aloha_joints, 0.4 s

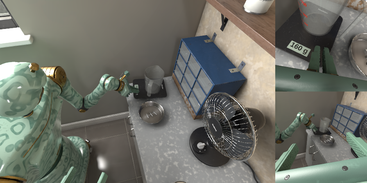R joints 53 36 22 143 -100 98 -58, 437 -174 967, 28 94 -17, 89 -20 41, 110. L joints 29 7 10 139 139 115 -28, 570 347 707, 73 25 -64, 33 -95 0, 8. Torso joints 62. Camera 586 -260 1474, -1 62 -79, 100 1 0
[0.514, 0.128, 0.167, 2.423, 2.430, 2.015, -0.481, 0.07, 0.926, 0.620, 0.388, 2.490, -1.740, 1.716, -1.008, 1.00, 0.062]

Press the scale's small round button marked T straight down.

[0.719, 0.170, -0.100, 2.461, 1.803, 2.599, -0.659, 0.80, 0.924, 0.620, 0.390, 2.489, -1.739, 1.717, -1.011, 1.00, 0.062]
